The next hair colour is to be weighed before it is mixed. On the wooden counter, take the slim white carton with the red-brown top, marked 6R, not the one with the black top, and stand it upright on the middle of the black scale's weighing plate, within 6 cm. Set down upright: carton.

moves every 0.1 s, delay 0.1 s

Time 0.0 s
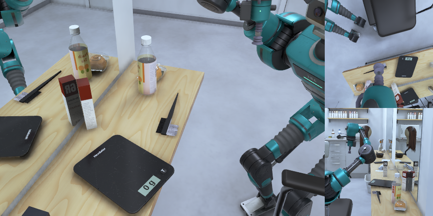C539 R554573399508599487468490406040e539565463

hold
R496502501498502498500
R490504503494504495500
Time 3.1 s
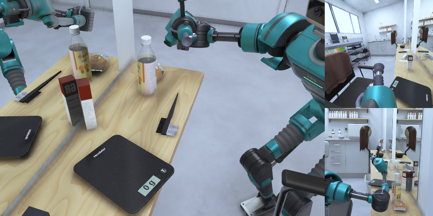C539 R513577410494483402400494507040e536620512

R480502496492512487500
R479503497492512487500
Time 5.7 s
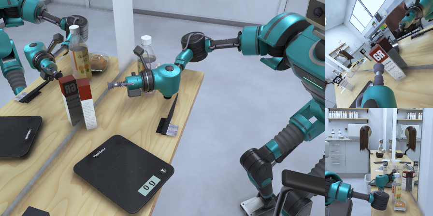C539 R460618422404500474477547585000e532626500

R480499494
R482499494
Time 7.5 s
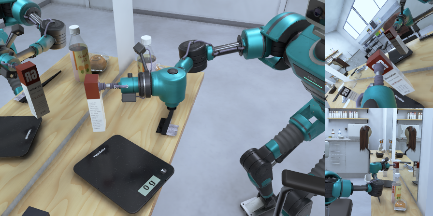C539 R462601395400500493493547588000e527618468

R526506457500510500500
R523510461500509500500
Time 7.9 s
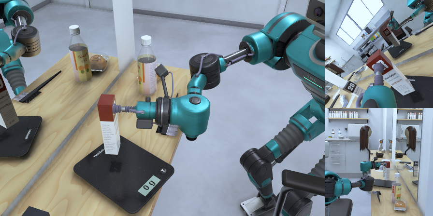C539 R474606375400500509508547588000e536619440

R506516489
R502512496
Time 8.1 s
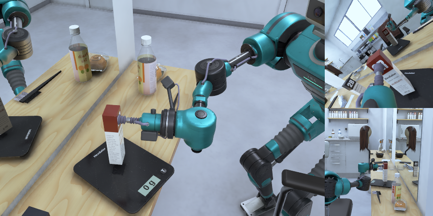C539 R476609373401500511510547588000e538619437

R501507499
R500502500
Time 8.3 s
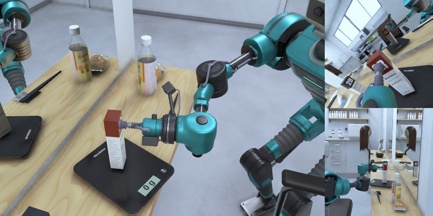C539 R476611372401500511510547588000e539621436

hold
hold
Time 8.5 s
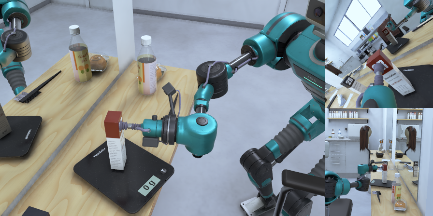C539 R476611372401500511510547588000e539621436

R500500500
R500502500
R500504500
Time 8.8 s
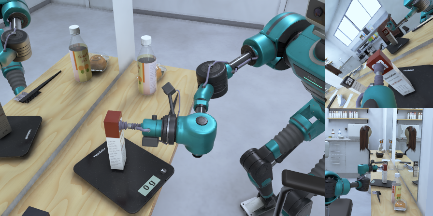C539 R476612372401500511510547588000e539621436

R500504500
R500504500
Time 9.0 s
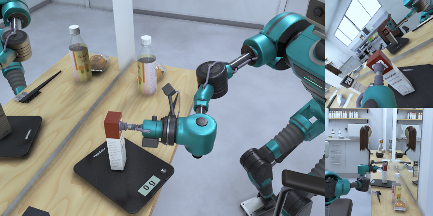C539 R476612372401500511510547588000e539621436

R500505500
R500506500
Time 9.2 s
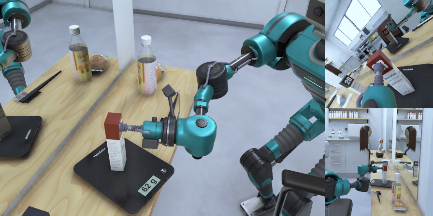C539 R476613372401500511509547588000e539622436

R499500500
hold
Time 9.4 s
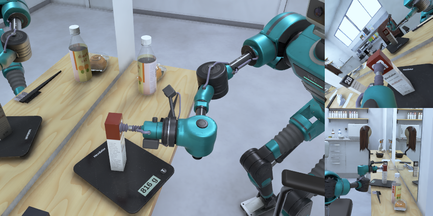C539 R476613372401500511509547588000e539622436

hold
hold
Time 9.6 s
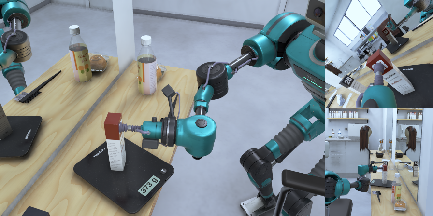C539 R476613372401500511510547588000e539622436

hold
hold
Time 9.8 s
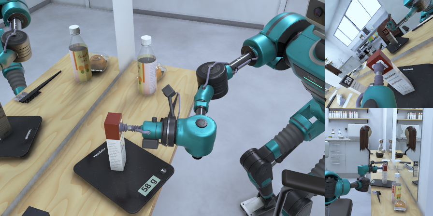C539 R476613372401500511510547588000e539622436

R500500500500500500530
hold
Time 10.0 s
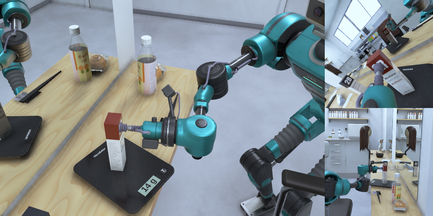C539 R476613372401500511510547588000e539622436

hold
hold
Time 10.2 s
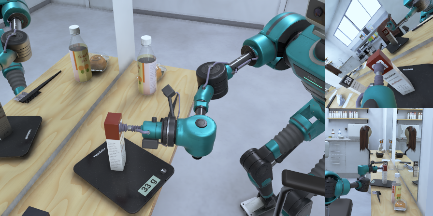C539 R476613372401500511510547588000e539622436

hold
hold
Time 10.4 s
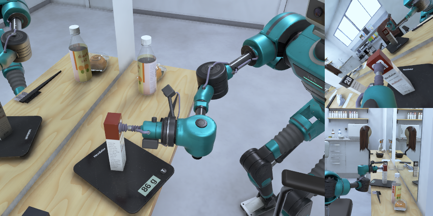C539 R476613372401500511510547588040e539622436

R501500500
R502500500
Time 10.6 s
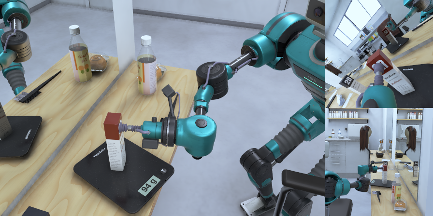C539 R476613372401500511510547588040e539622436

R503500500
R506500500
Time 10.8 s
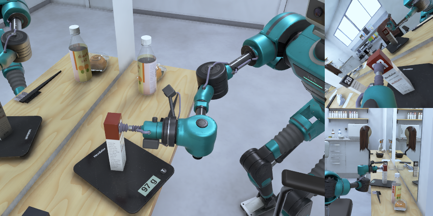C539 R476613372401500511509547588040e539622436

R511499499
R519498498
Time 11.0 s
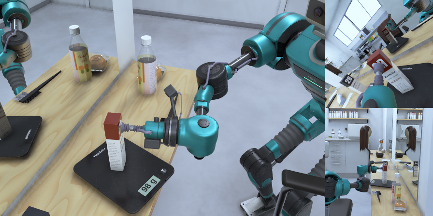C539 R478613372401500511510547588040e539622436

R527496497
R532492496
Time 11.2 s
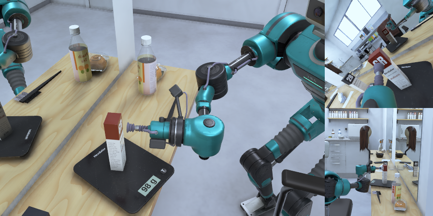C539 R482613372401500511509547588040e539623436

R534488496
R533485496
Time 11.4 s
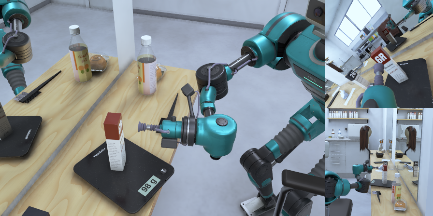C539 R491610371401500510509547588040e540623436

R528484497
R521486497
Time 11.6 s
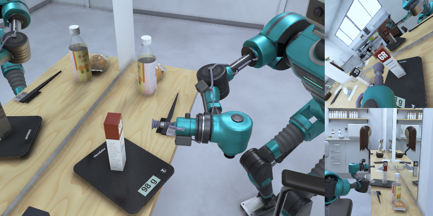C539 R496608370401500510509547588040e540623435

R514489498
R506494499
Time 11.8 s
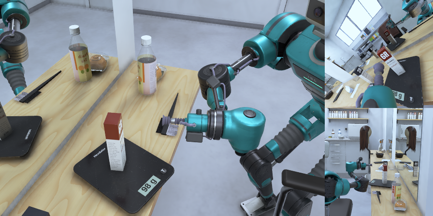C539 R501605370401500510509547588040e541622433

hold
hold
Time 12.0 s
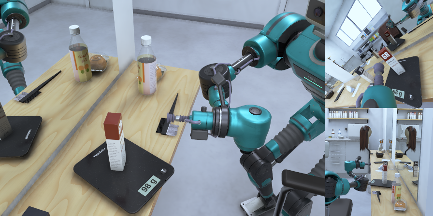C539 R503603369401500511509547588040e541621433

hold
hold
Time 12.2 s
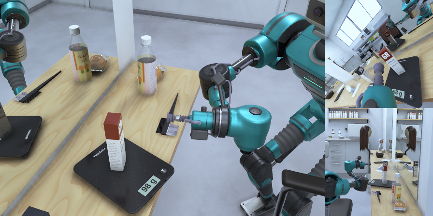C539 R503603369401500511510547588040e541621433

hold
hold
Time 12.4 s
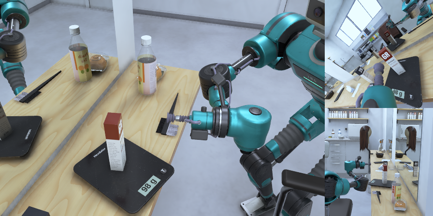C539 R503603369401500511510547588040e541621433

hold
hold
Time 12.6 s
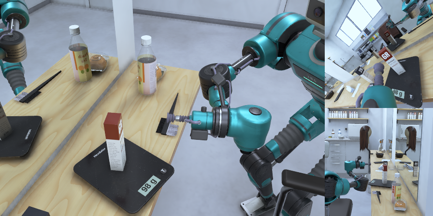C539 R503603369401500511510547588040e541621433

hold
hold
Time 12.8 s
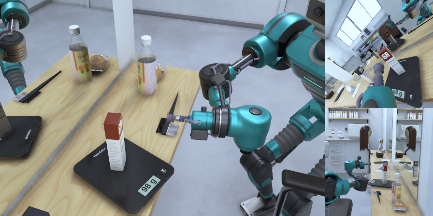C539 R503603369401500511510547588040e541621433

done
